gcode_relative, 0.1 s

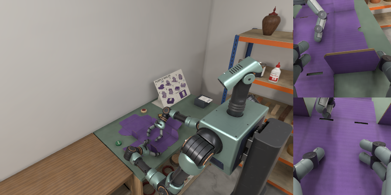R 584 24 22, -3 77 -64, 98 13 11, 56, tips 0 -38 146, 12 36 146, -12 36 147. L 486 97 36, 3 -89 -45, -99 5 -16, 106, tips 0 62 146, 12 -60 147, -12 -60 147. Base. Camera -194 714 1008, 66 -55 -51, -66 -75 -4

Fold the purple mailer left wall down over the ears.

T1 G91 G1 X0.0 Y0.0 Z0.0 A0.0 B0.0 C0.0 S57.0
T2 G91 G1 X3.3 Y0.2 Z5.1 A-1.1 B0.8 C0.5 S105.8
